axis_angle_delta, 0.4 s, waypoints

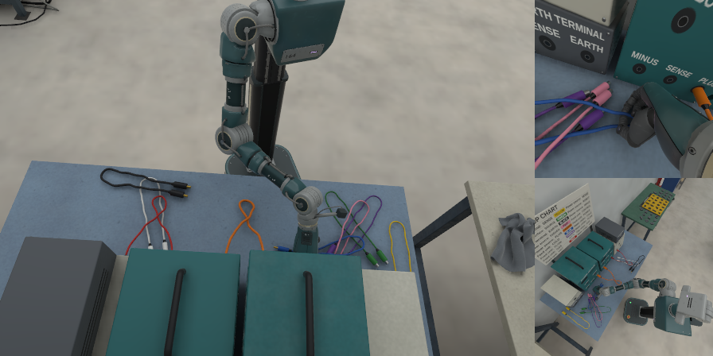R 633 -75 -1, 15 26 -96, 86 -51 0, 0, tips 18 37 106, 19 51 108, 7 44 69, -9 40 61, -21 39 55. Base. Camera 869 -408 1108, -44 22 -87, 31 95 8

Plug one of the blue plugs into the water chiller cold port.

position: -0.2 0.1 0.5; gripper: 0.0; thumb: 0.1 1.1 -0.5; index: 0.2 -1.0 -0.5; middle: 0.0 0.0 -0.5; ring: -0.1 0.1 -0.4; little: 0.0 0.1 -0.2
base: 0.0 0.0 0.0
